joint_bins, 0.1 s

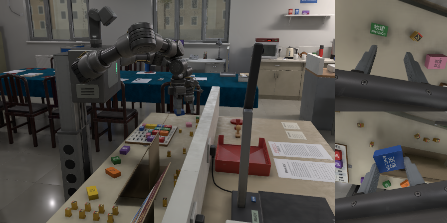R joints 119 31 -118 109 -72 21 -34, 503 -245 284, -2 -1 -100, 33 -95 1, 48. L joints 88 53 -114 77 -54 1 -69, 579 485 76, 19 -2 -98, -8 -100 0, 54. Torso joints 789. Base. Camera 572 -1646 678, -8 96 -28, 100 8 0

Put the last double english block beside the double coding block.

124 116 130 129 132 125 123 91 127 126 127 119 131 132 123 126 127 128 128 128
